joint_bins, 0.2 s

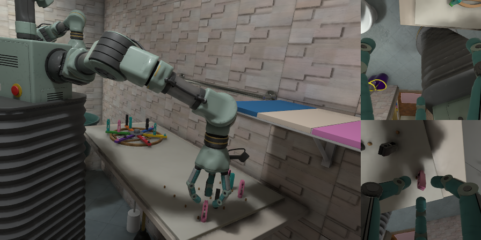R joints 71 130 -105 74 -91 78 -91, -63 -760 926, 0 0 -100, -99 -12 0, 37, tips 0 -26 147, 23 13 146, -23 13 146. L joints 107 21 -68 120 -110 132 -32, 326 53 1166, 0 0 -100, 0 -100 0, 142, tips 0 82 147, 71 -41 147, -71 -41 147. Torso joints 383. Base. Camera -641 -867 1279, 91 33 -25, 36 -93 10

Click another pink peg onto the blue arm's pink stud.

135 127 119 126 129 122 133 50 128 128 128 128 128 128 128 128 128 128 128 128 128 128 128 128 255 128 128 128 128 128 128 128 128 128 128 128 128 128
